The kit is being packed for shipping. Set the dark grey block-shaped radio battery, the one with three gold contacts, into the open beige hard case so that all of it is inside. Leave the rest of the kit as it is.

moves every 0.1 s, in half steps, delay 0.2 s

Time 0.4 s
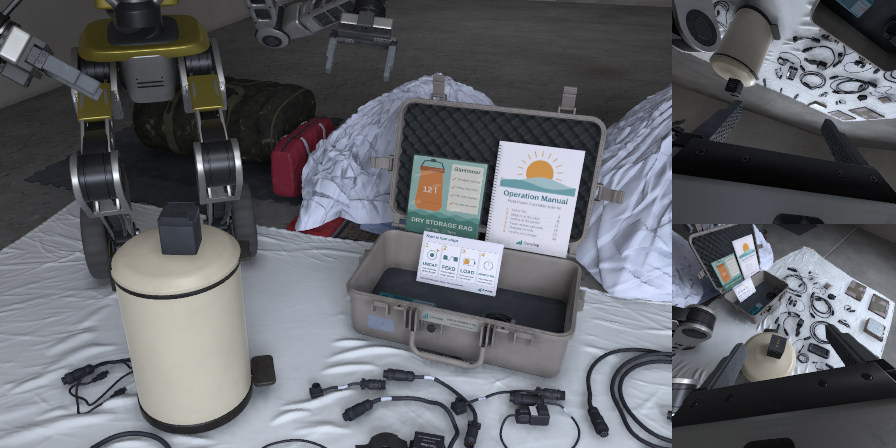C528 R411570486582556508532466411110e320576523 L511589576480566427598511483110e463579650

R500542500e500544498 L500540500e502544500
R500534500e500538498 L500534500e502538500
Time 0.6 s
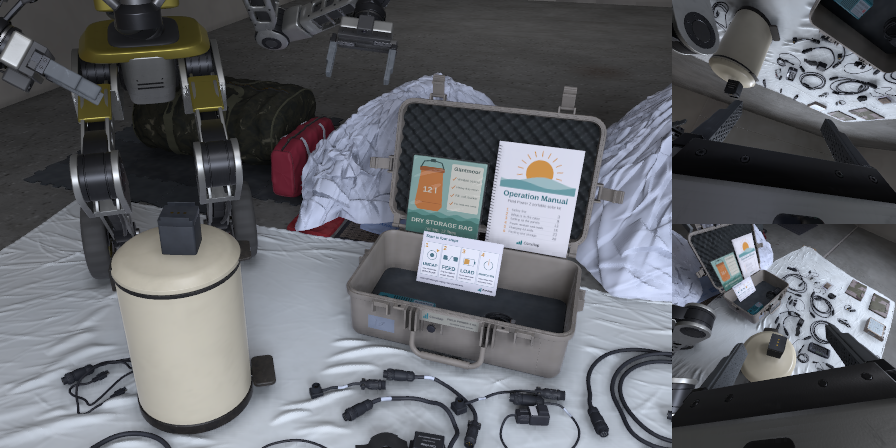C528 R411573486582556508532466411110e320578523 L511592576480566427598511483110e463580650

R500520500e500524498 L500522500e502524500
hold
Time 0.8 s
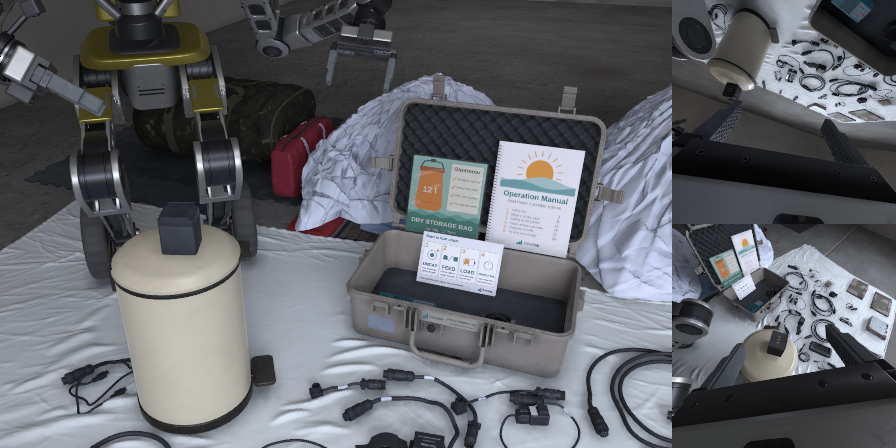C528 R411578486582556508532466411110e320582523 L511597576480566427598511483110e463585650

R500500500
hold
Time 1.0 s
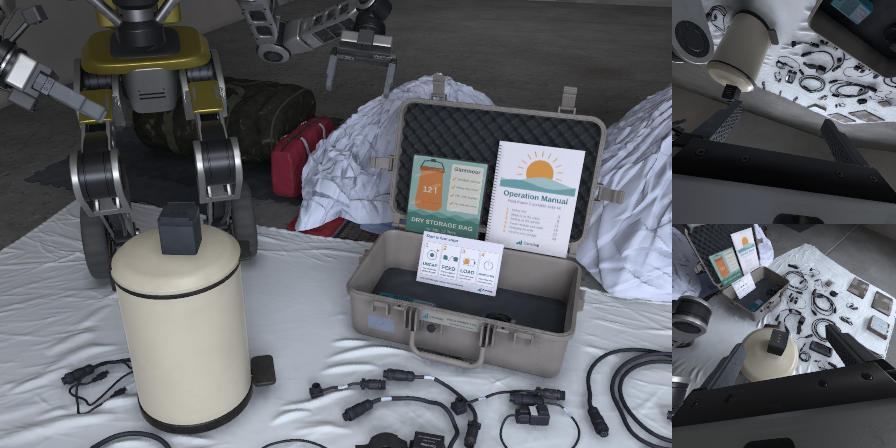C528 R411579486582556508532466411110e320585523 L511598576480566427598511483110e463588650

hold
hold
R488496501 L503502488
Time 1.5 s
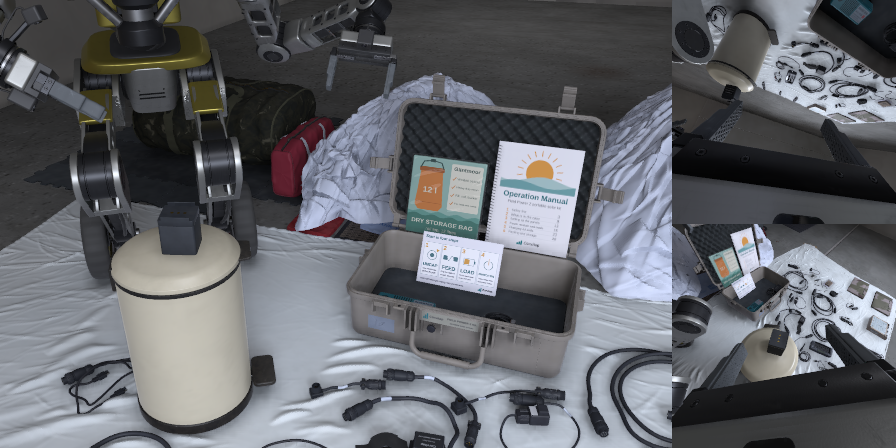C528 R411579486582556508532466411110e320585523 L511598576480566427598511483110e463588650

R440478503 L514504424498514482500
R448480502 L510504406497526468500
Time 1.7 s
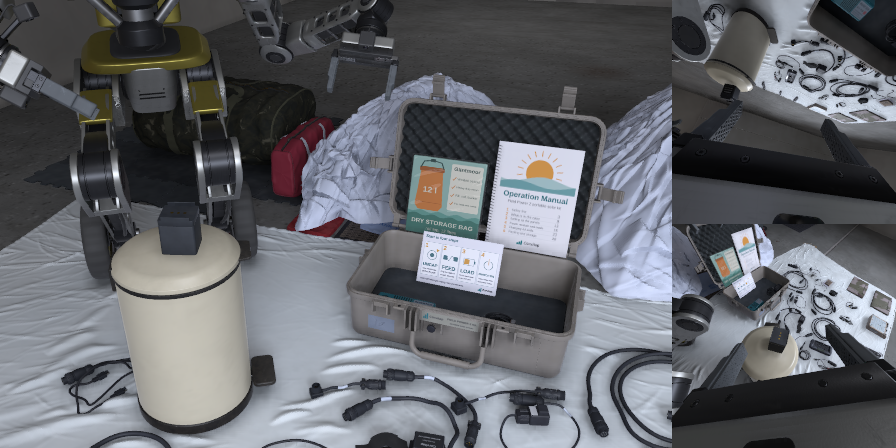C528 R407578486582556508532466411110e318585523 L512599572480566428598510482110e465589649

R464486502 L503504401493536456500
R482492500 L494502404492544449500
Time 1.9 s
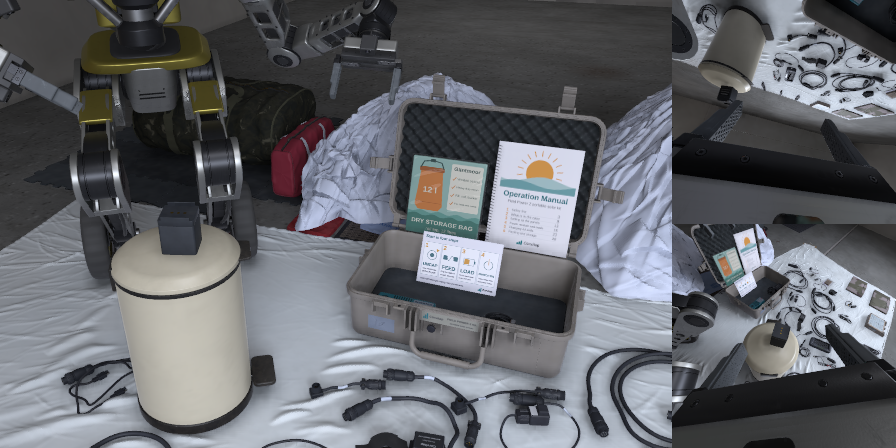C528 R400575486582556508531466411110e313583525 L513599563481567428597502475110e471590646

L486500411492548445500
R500500500 L477500418494550444500
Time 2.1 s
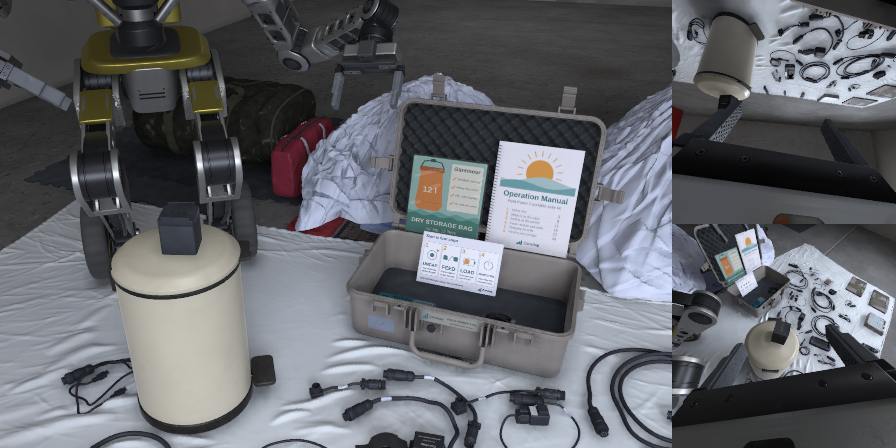C528 R397574486582556508532466411110e310582526 L513600552482568429591485462110e477591641

L469500421494552444500
L461498424494554444500
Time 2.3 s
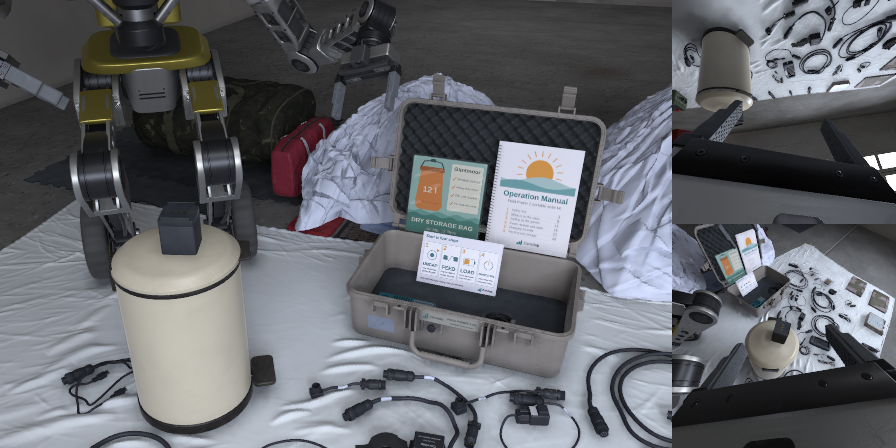C528 R397574486582556508532466411110e310582526 L512600543483570431578466447110e484591637

L454498429494554446500
L446500433494554446500
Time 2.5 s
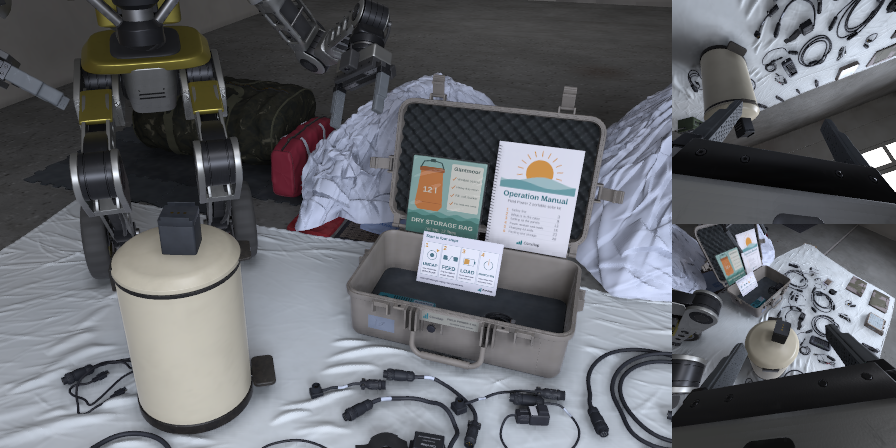C528 R397574486582556508532466411110e310582526 L508600535485572432558451435110e490590634

L443500438496554446500
L437500442496554448500
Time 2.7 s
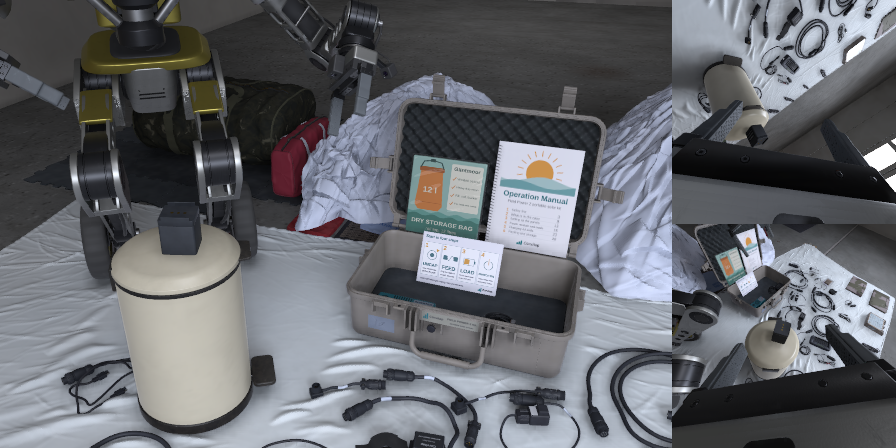C528 R397574486582556508532466411110e310582526 L503600527486574434533441427110e496589629

L434498447497556450500
L430500449497558450500
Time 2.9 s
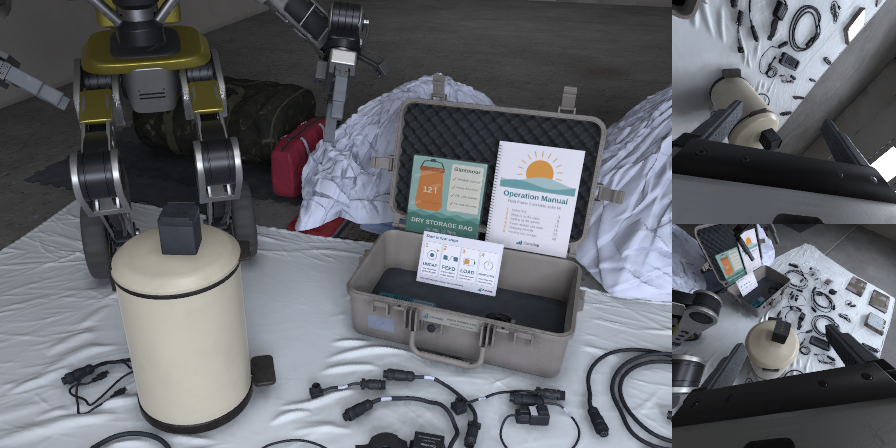C528 R397574486582556508532466411110e310582526 L497600521488576436505436423110e502587624

L427502454499558450500
L425502458499558452500
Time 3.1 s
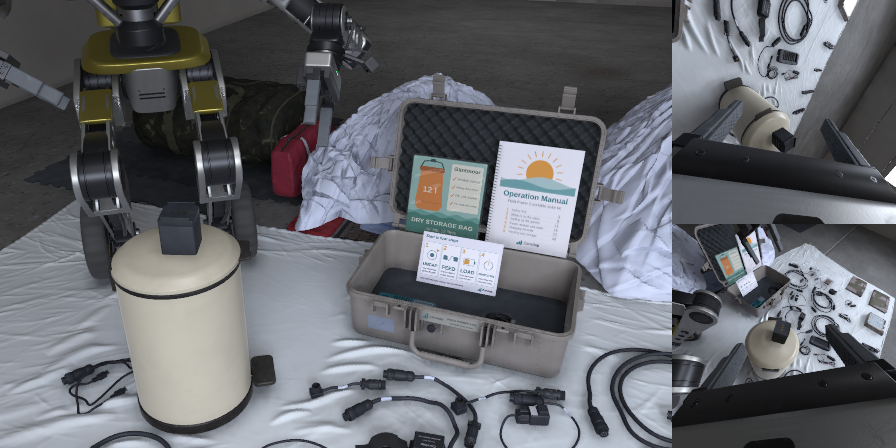C528 R397574486582556508532466411110e310582526 L489600515489577437478437426110e508584618

L423502460499558452500
L421506462499558454500
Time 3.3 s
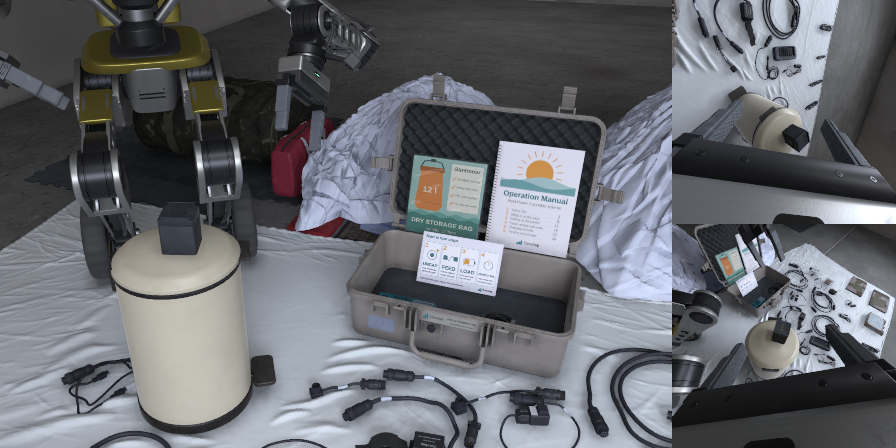C528 R397574486582556508532466411110e310582526 L482600510490579439452443433110e512582609

L420508467501560454500
L418510469501560456500
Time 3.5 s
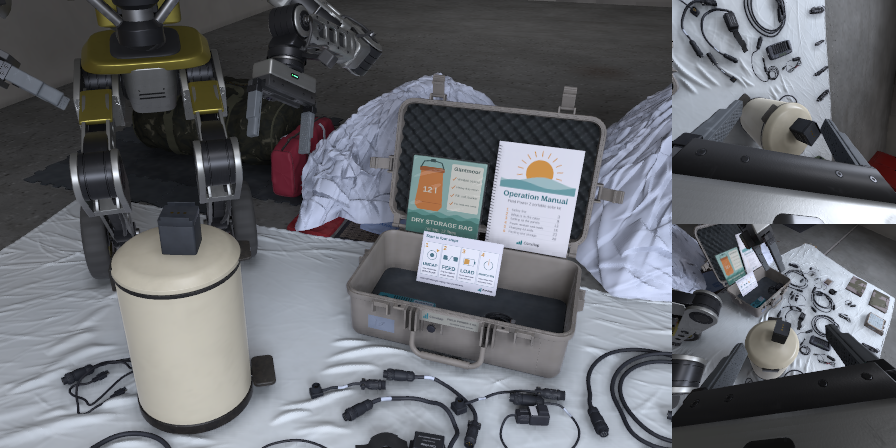C528 R397574486582556508532466411110e310582526 L473600506492580441429454447110e512582599

L414512469501558458500
L406518470502552462500
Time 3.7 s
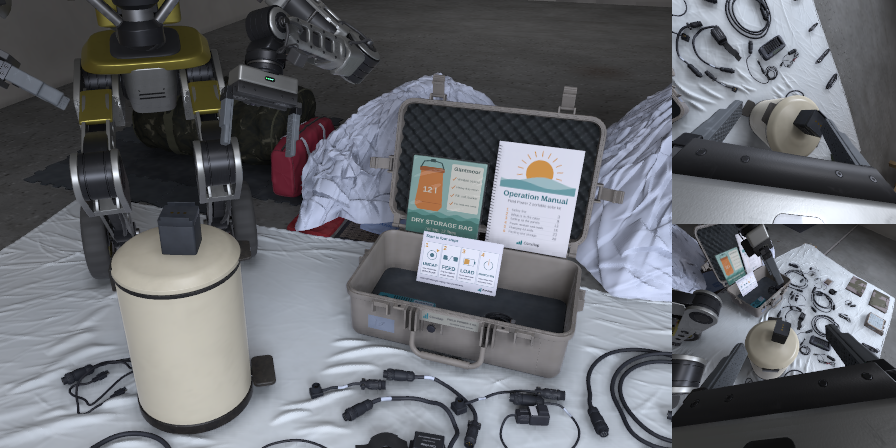C528 R397574486582556508532466411110e310582526 L465601502493582443412468464110e510584589

L402522470503542470500
L409528474502528482500
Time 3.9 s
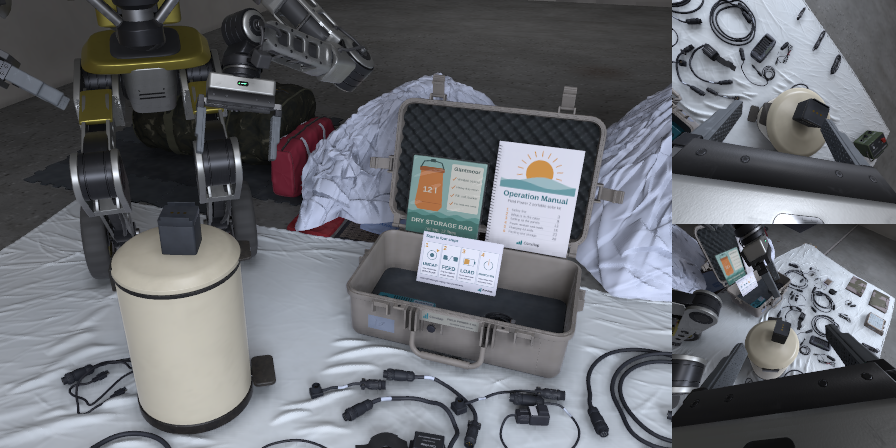C528 R397574486582556508532466411110e310582526 L456603499494583445403482483110e507585579

L421532478501514492500
L444528486
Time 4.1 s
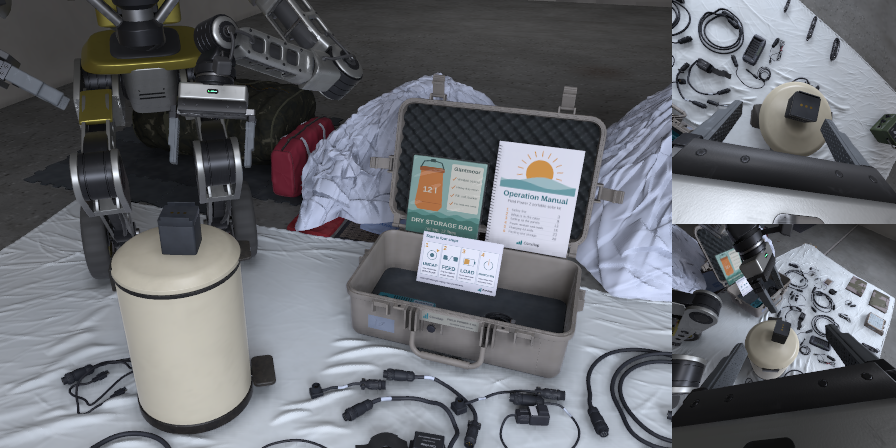C528 R397574486582556508532466411110e310582526 L445605496495584446400493497110e501587570

L467518492
L486510498
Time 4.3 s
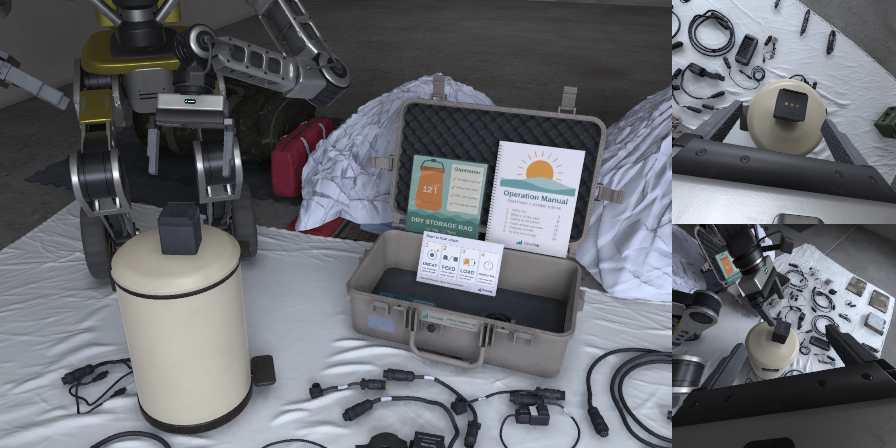C528 R397574486582556508532466411110e310582526 L437609494495585447400495501110e494589565

hold
hold
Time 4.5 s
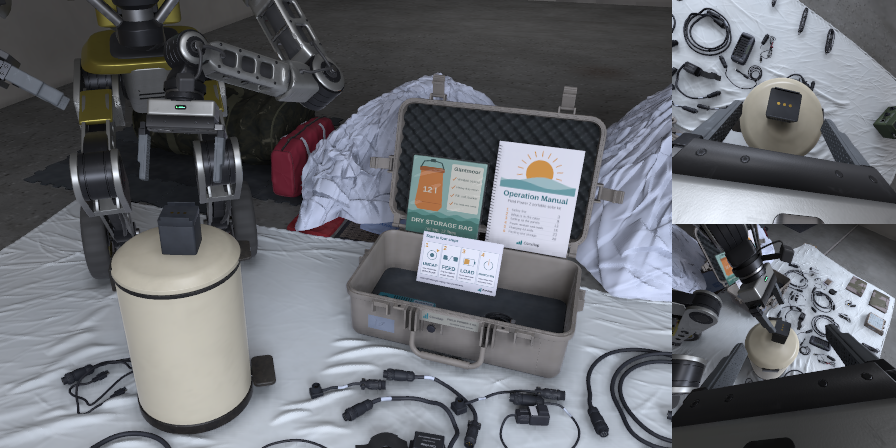C528 R397574486582556508532466411110e310582526 L435610493495584447400495501110e491590563

hold
L498508496502500500484
L495522490
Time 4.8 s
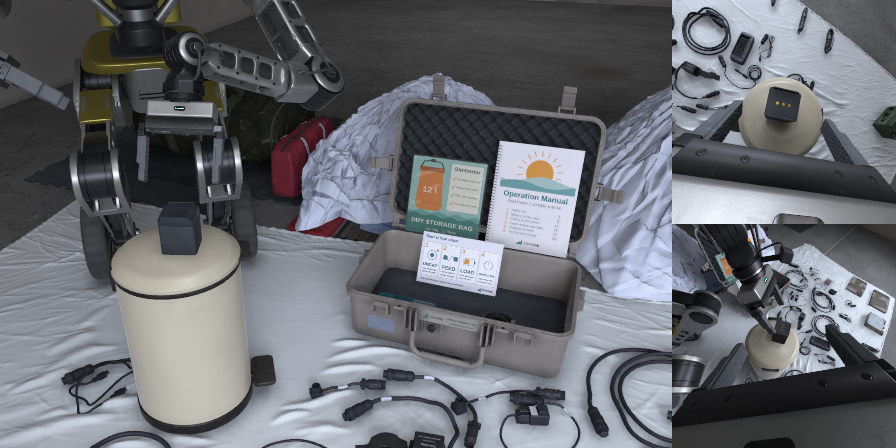C528 R397574486582556508532466411110e310582526 L434611493495584447400495501110e491590563

L494540483508500499500
L494554479512500499500
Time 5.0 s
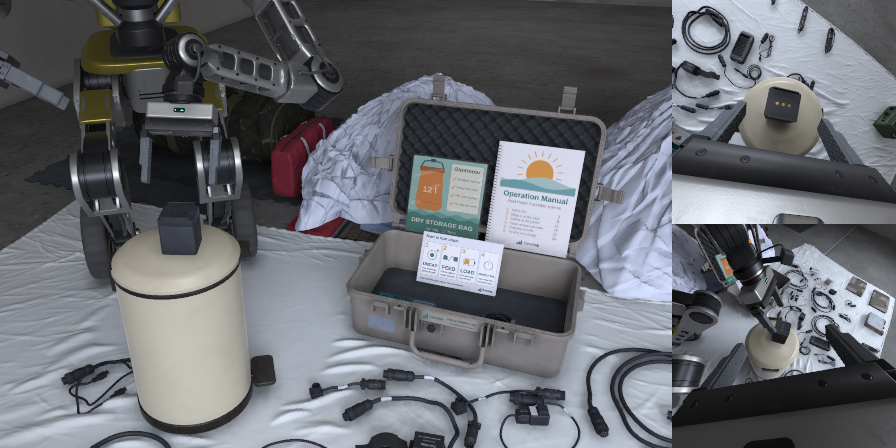C528 R397574486582556508532466411110e310582526 L434612493495585447400495501093e491590563

L494554479510500499500
L496546482506500499500
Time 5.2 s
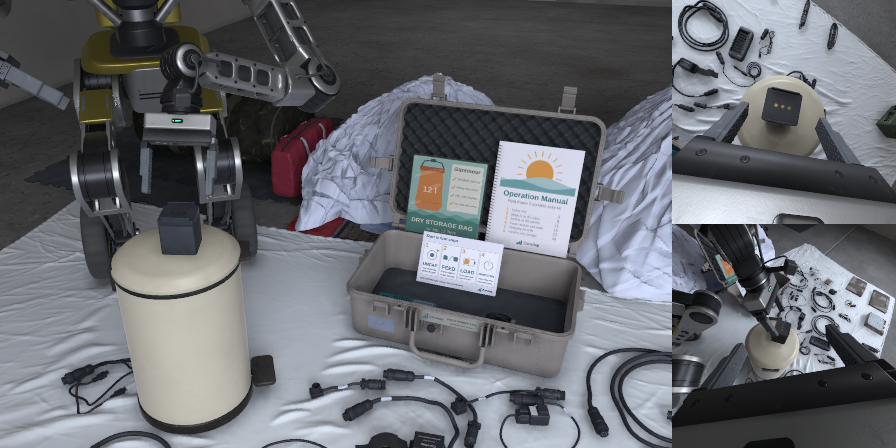C528 R397574486582556508532466411110e310582526 L434617490496587450400495500094e489591562

L498534486
L499524490
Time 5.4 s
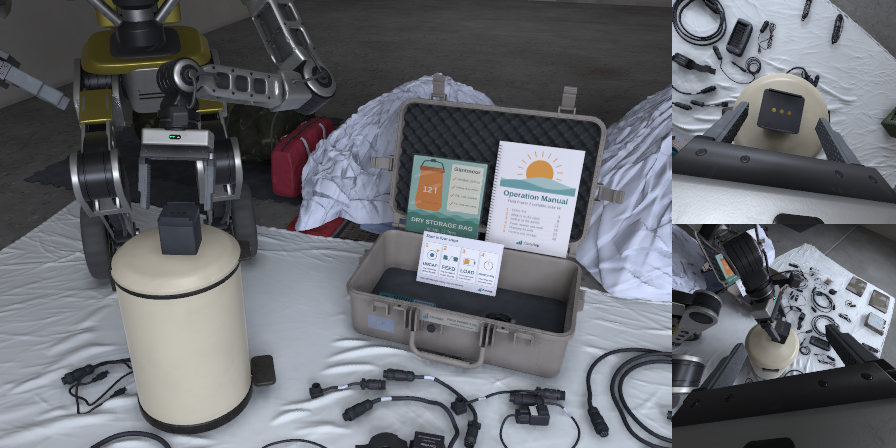C528 R397574486582556508532466411110e310582526 L433622488496588453400496500094e487591561

L500512496
L500504500
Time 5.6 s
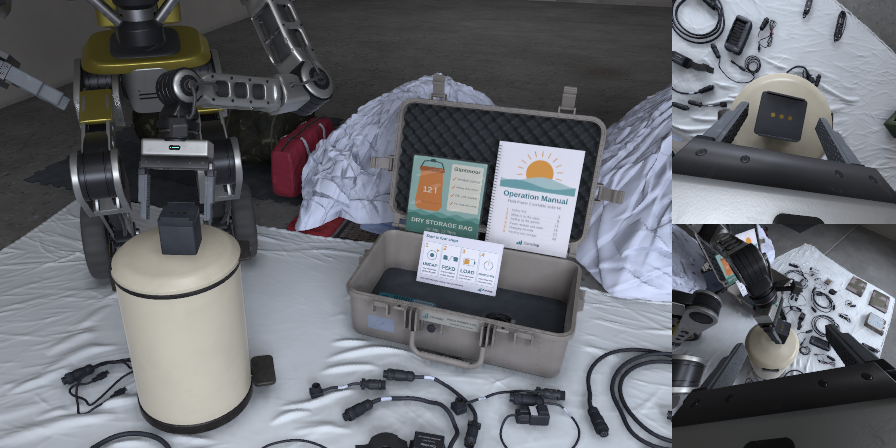C528 R397574486582556508532466411110e310582526 L433626487496589454400496500094e486592561

hold
L500500500500500500460
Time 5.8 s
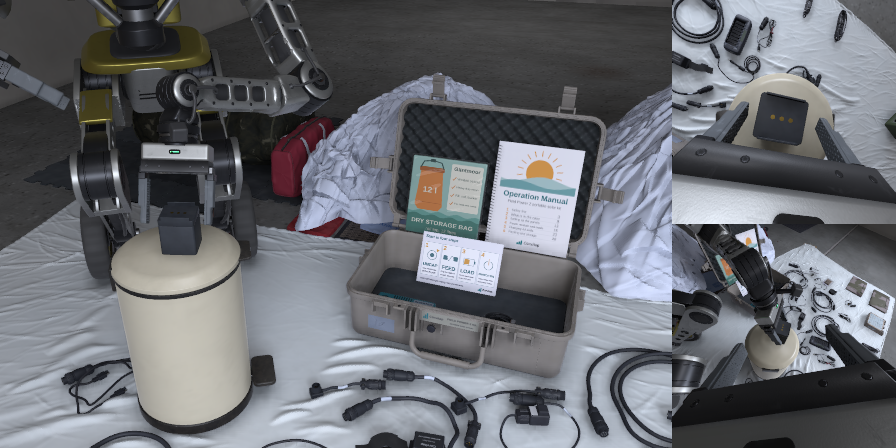C528 R397574486582556508532466411110e310582526 L433627487496588454400496500094e486592561

L500500500500500500460
L500500500500500500460
L500500500500500500460
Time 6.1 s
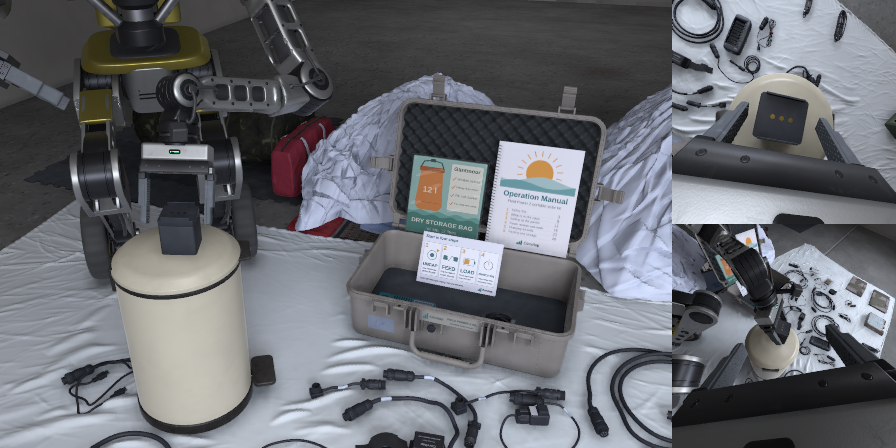C528 R397574486582556508532466411110e310582526 L433627487496588454400496500090e486592562

L502500500500500500490
L502500500500500500490
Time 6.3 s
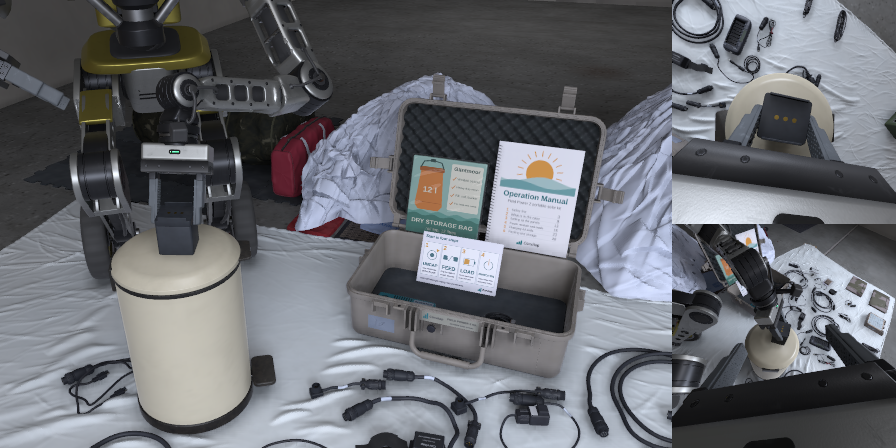C528 R397574486582556508532466411110e310582526 L433627487496588453400496500058e486592562

L500494500500500500490
L500482502
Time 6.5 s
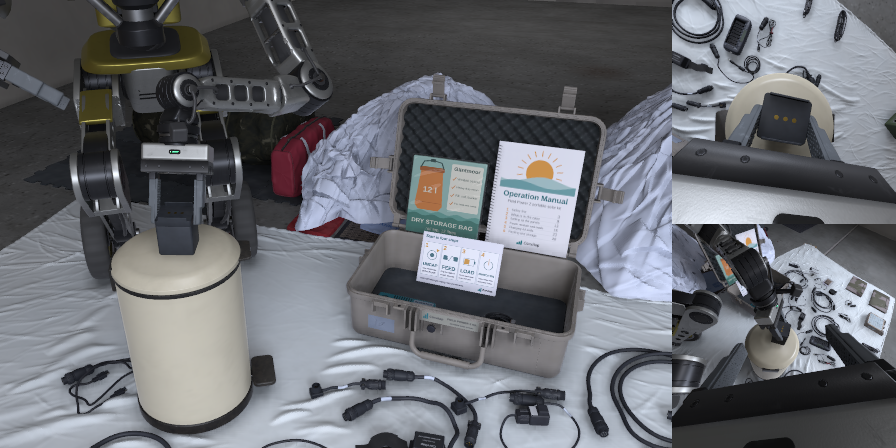C528 R397574486582556508532466411110e310582526 L433627487496588453400496500059e486592562

L506462503
L517444510498496500500
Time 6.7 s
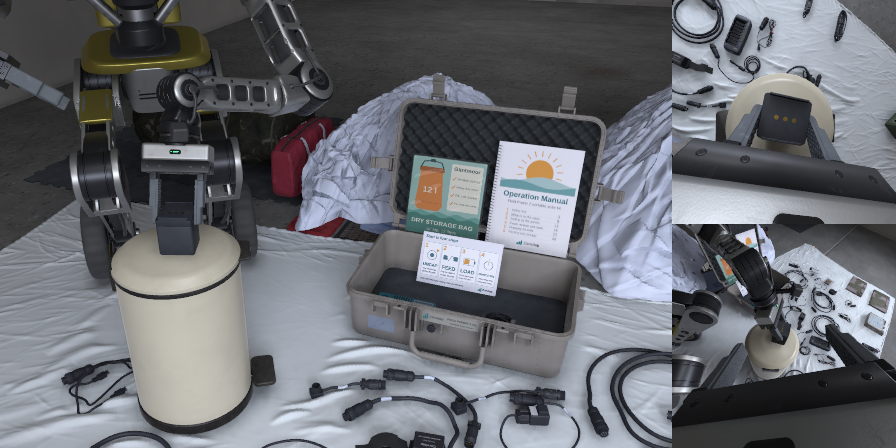C528 R397574486582556508532466411110e310582526 L433627487496589454400496500059e486592562

L522444516
L520462516500496500500e522488502
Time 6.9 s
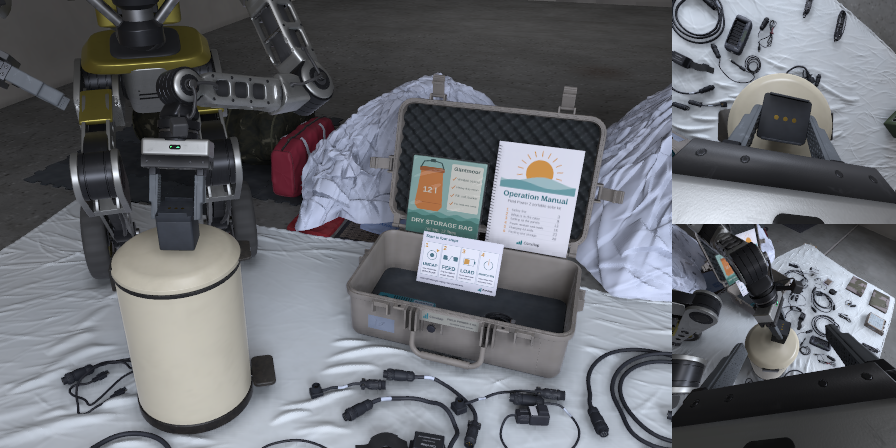C528 R397574486582556508532466411110e310582526 L433624487496589454400496500059e486592561

L517482512
hold
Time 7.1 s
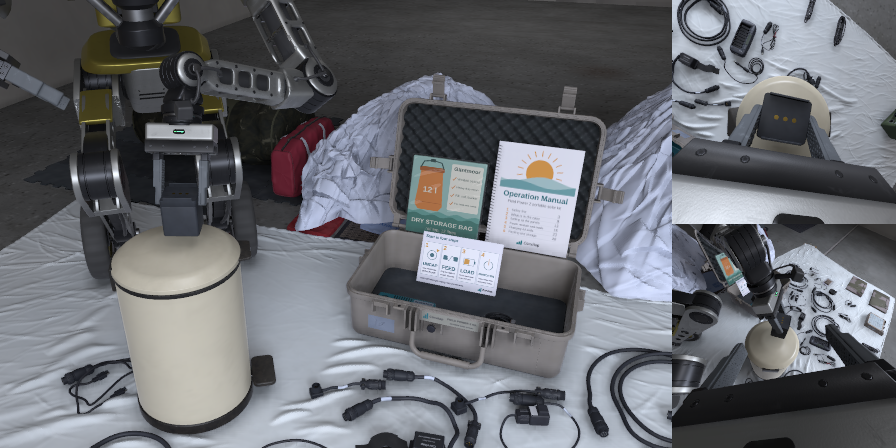C528 R397574486582556508532466411110e310582526 L436618489497588453400496499059e488590561

hold
hold
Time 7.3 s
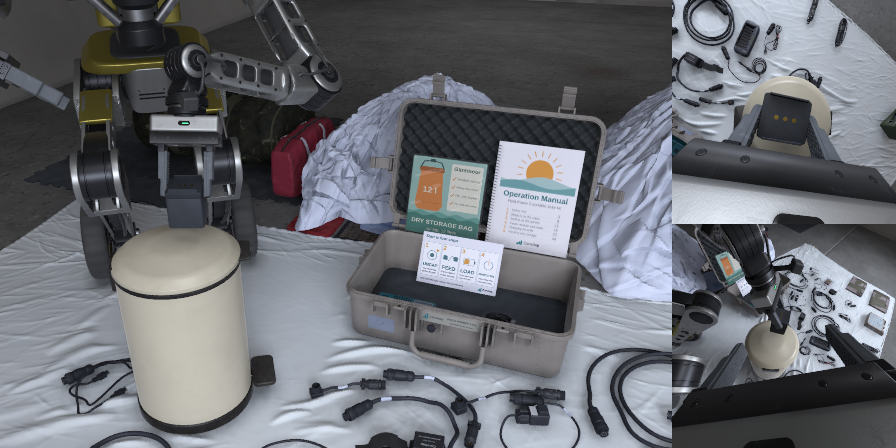C528 R397574486582556508532466411110e310582526 L438616490497589454400496497059e490589561

L512496499
L530494499
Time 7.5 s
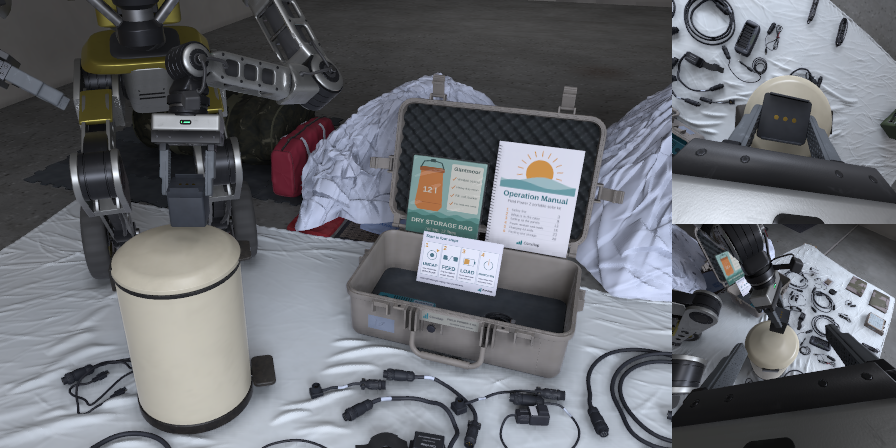C528 R397574486582556508532466411110e310582526 L438616490497589454400496497059e491589562

L559494502
L583494505498498500500
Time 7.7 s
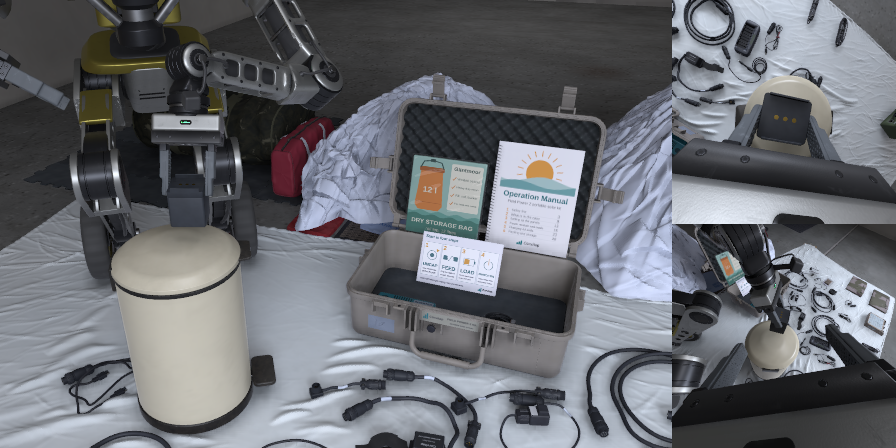C528 R397574486582556508532466411110e310582526 L439615490497589454400496497059e491589562

L602498509
L610500514496498498500
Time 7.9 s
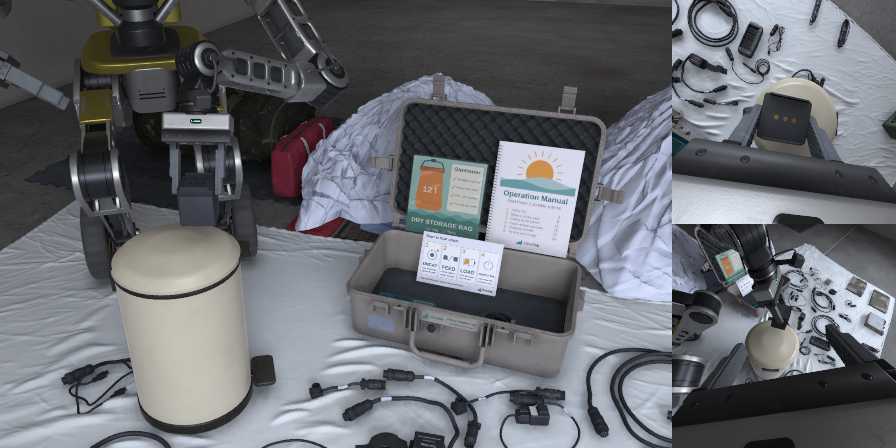C528 R397574486582556508532466411110e310582526 L444615490497589454400496497059e495588564

L613506522496494498500
L612508528496490498500
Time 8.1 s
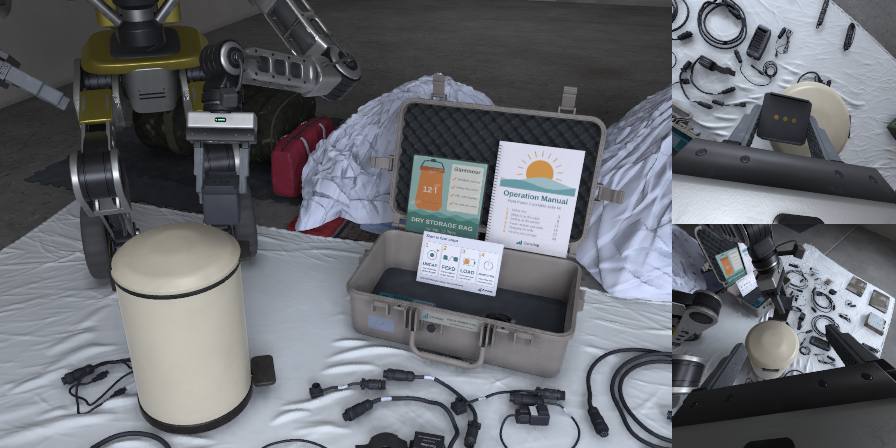C528 R397574486582556508532466411110e310582526 L455615491497588453400495497059e501586570

L609514536496484498500
L607520541494480499500e547456579
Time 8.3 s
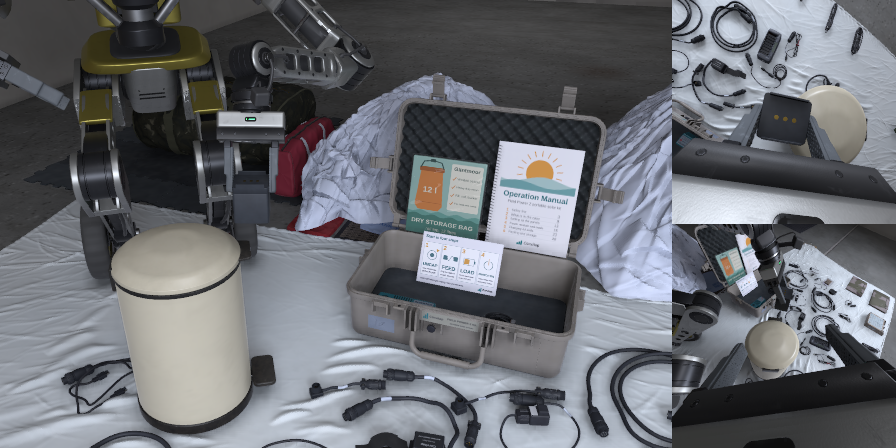C528 R397574486582556508532466411110e310582526 L467616493498587452400496495059e508583578

L604524547494476499500
L602526551496474498500
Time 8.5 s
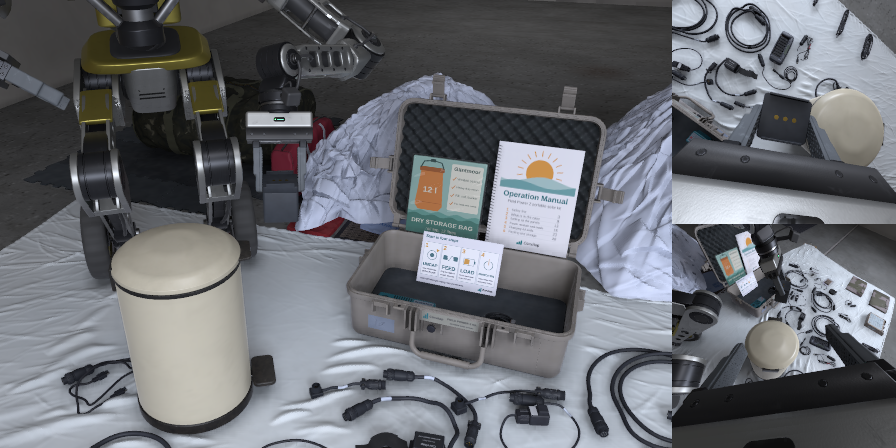C528 R397574486582556508532466411110e310582526 L479617497501587450401496490059e514579586

L597532556498472496500
L593536560498470496500
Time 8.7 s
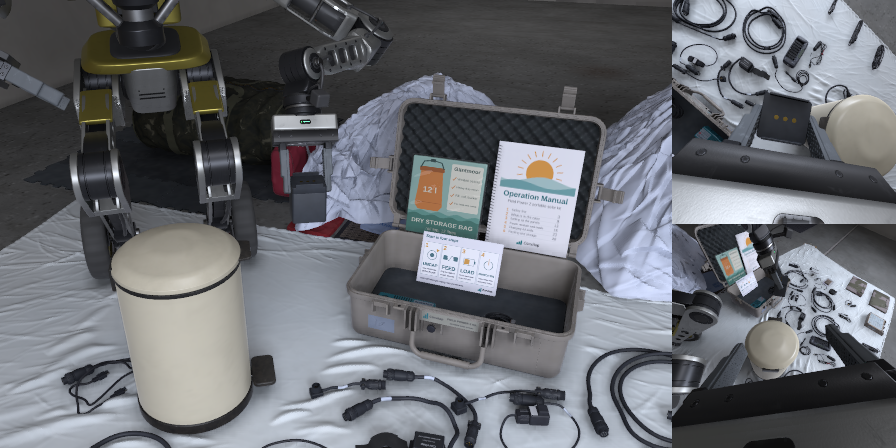C528 R397574486582556508532466411110e310582526 L490620502506586449402496482059e518574595

L588542565498470498500
L586544567498472498500
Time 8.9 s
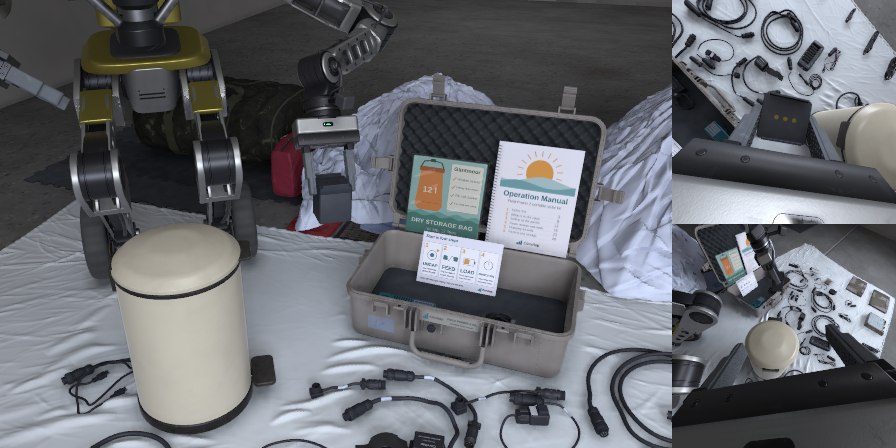C528 R397574486582556508532466411110e310582526 L501624507512585449404496472059e521569602

L580550570498472498500
L574552572500472498500
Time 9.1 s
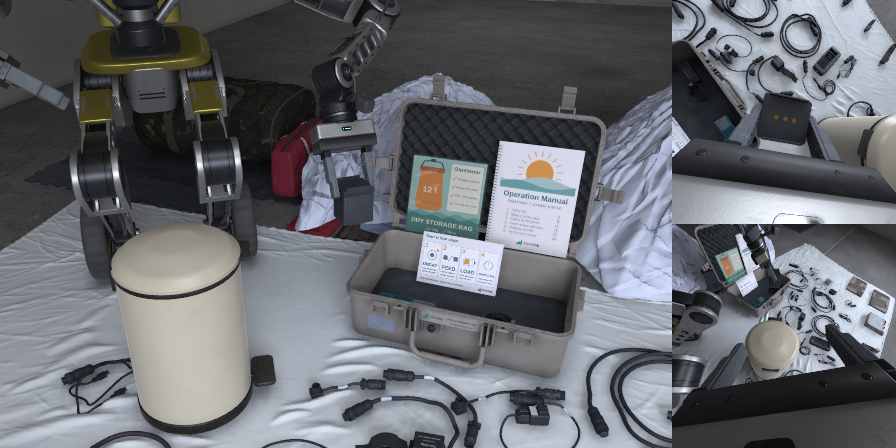C528 R397574486582556508532466411110e310582526 L510628514518584449408496461059e523564608

L569558575502470498500
L565560575502470498500
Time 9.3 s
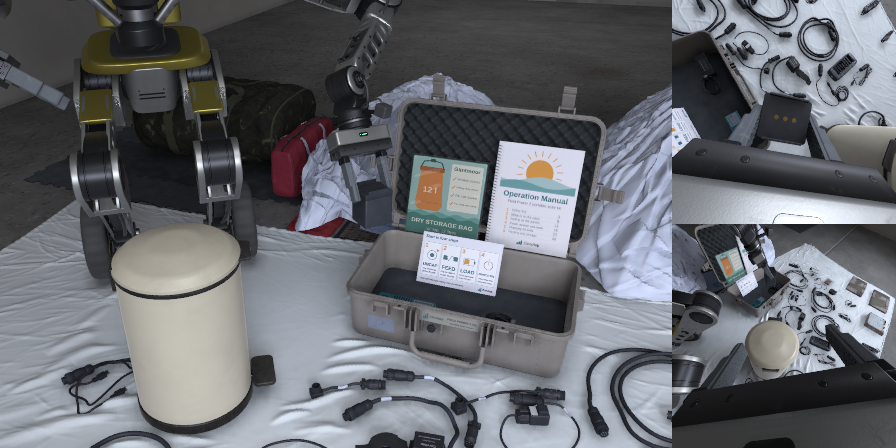C528 R397574486582556508532466411110e310582526 L519634522524584451412496452059e524560613

L557566576502472500500
L551570577502472500500
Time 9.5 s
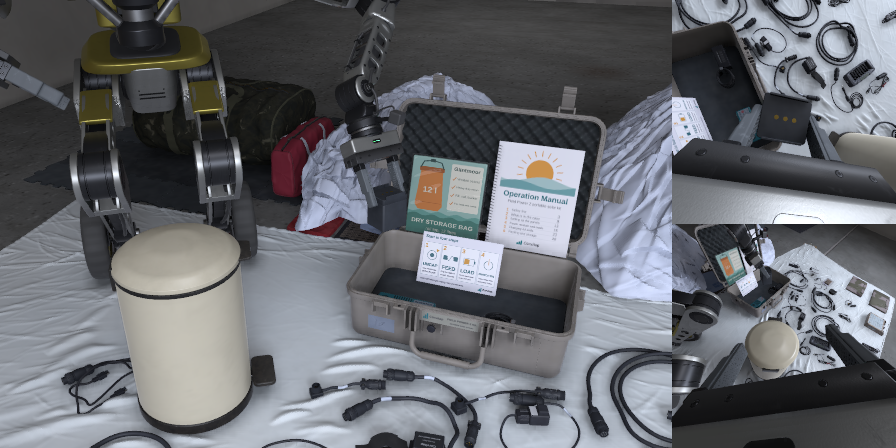C528 R397574486582556508532466411110e310582526 L526640529529584454418497443059e524558616

L545576576504472500500
L538578574504470500500
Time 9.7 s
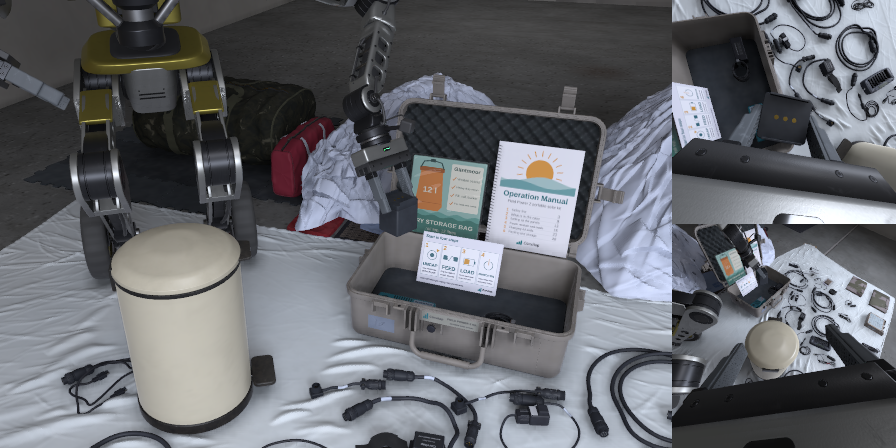C528 R397574486582556508532466411110e310582526 L533648538534584458424498435059e523558618

L532582571502470500500e471552513
L526588568502472500500
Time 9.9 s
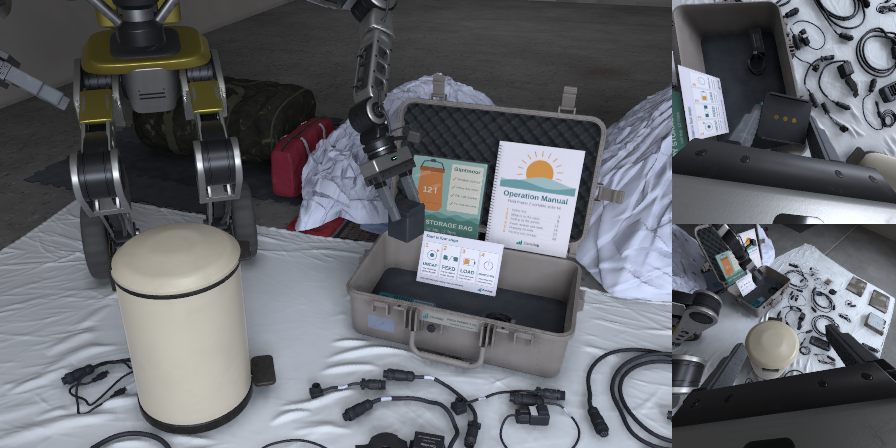C528 R397574486582556508532466411110e310582526 L538656546538585463432498427059e521562620

L519594560502476502500
L512598555502478502500
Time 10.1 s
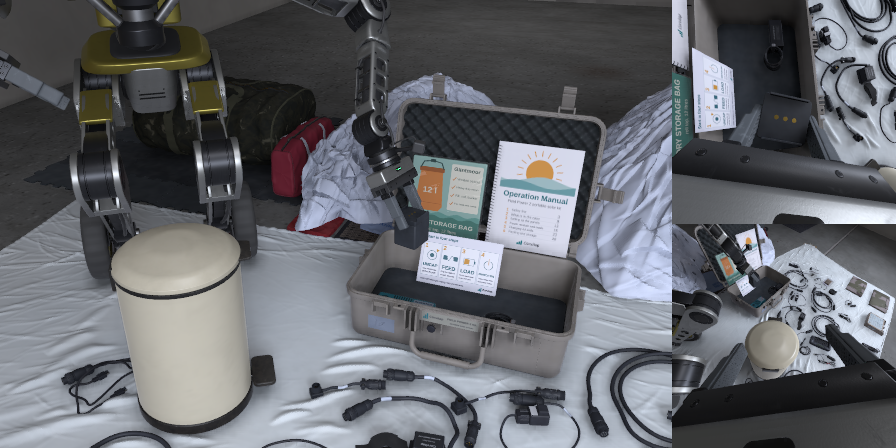C528 R397574486582556508532466411110e310582526 L541665553542585468440499420059e518567622

L507602546502482500500
L502602536502486500500
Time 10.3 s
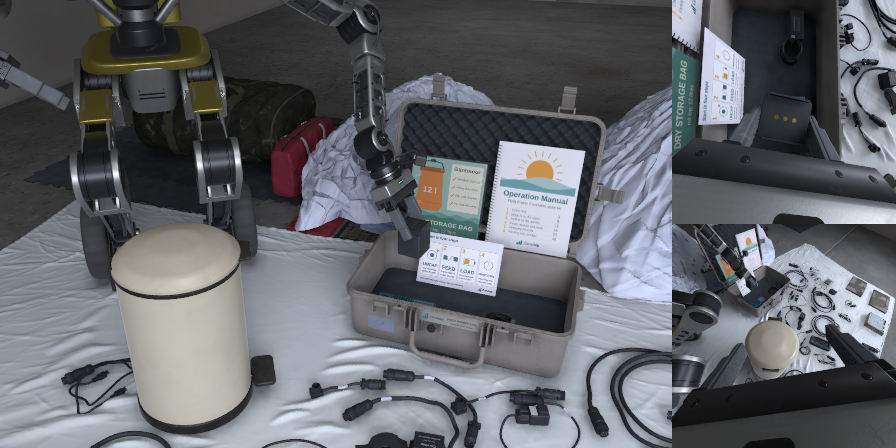C528 R397574486582556508532466411110e310582526 L544675560544585472448499415059e513575623

L499594524
L498582516500498500500
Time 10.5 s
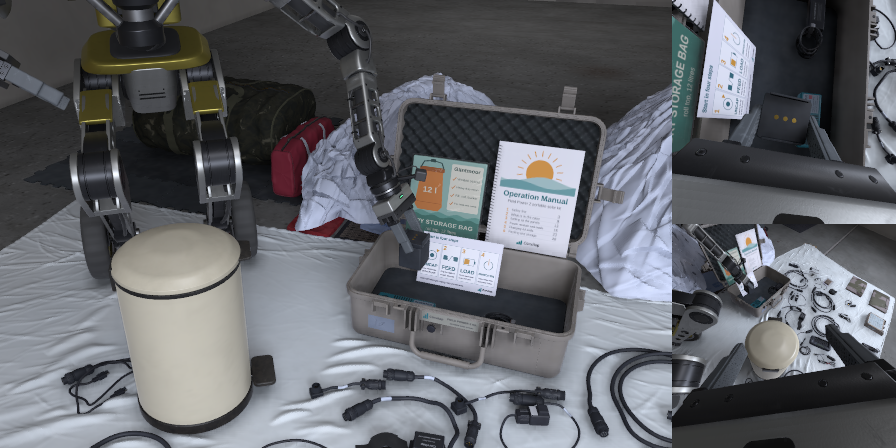C528 R397574486582556508532466411110e310582526 L545687565546586476454500411059e507583622

L499564508
L498548502
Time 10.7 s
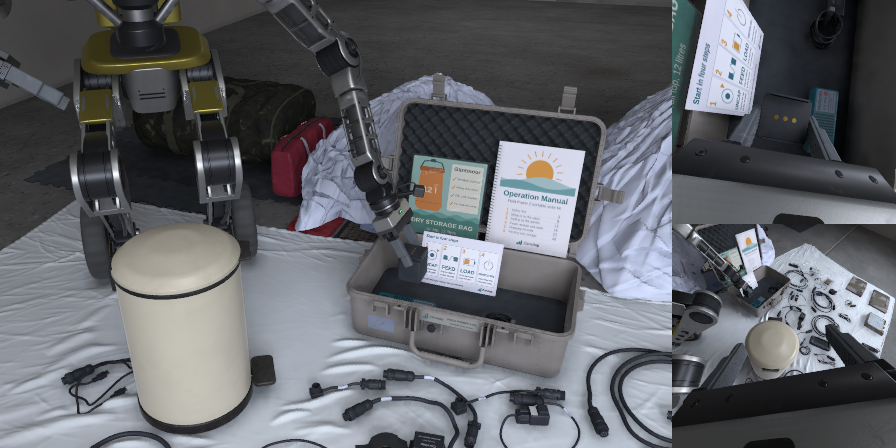C528 R397574486582556508532466411110e310582526 L545698568546586478457500410059e500591617

L502530498500500498500
L500520500
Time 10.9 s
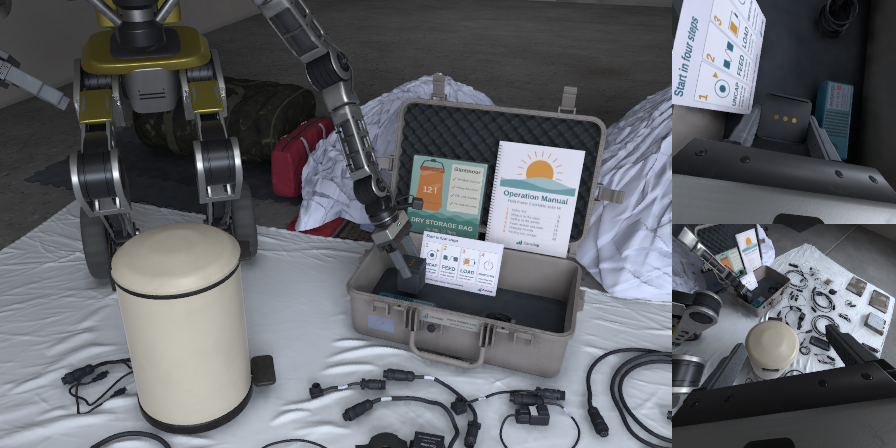C528 R397574486582556508532466411110e310582526 L544705569546586478457500410059e495597611

L496514502
hold
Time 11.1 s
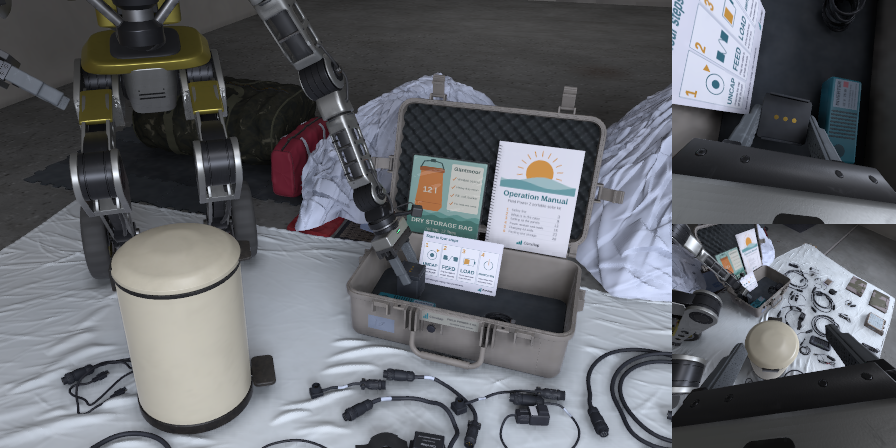C528 R397574486582556508532466411110e310582526 L545709569547586478457500410059e492599606

hold
L498506500502500502518
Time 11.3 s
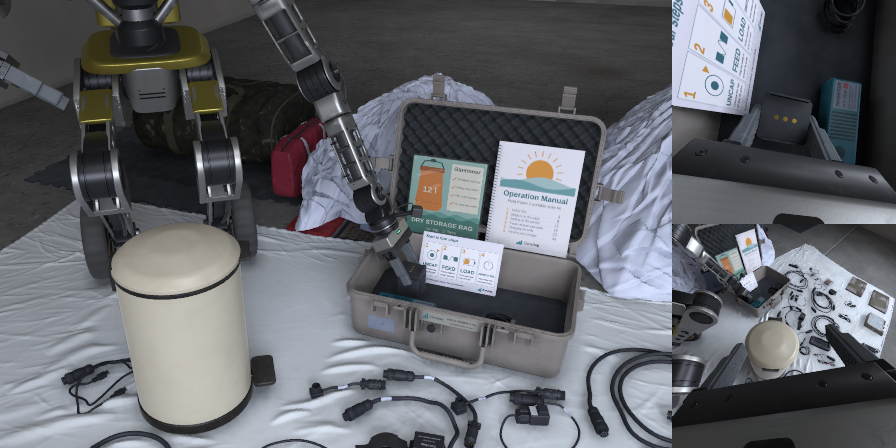C528 R397574486582556508532466411110e310582526 L545709569547585477457500410059e491600605

L500500500
L502488500
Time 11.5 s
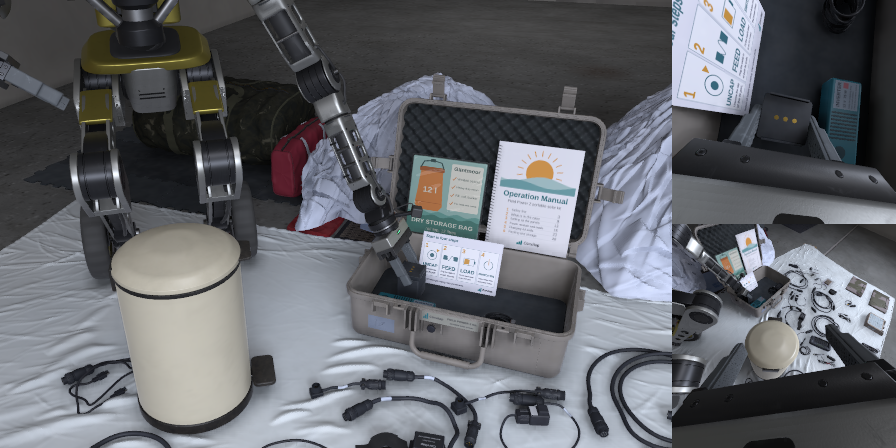C528 R397574486582556508532466411110e310582526 L545709569547585477457500410059e491600605

L502474500
L506450499500500500500e544460552
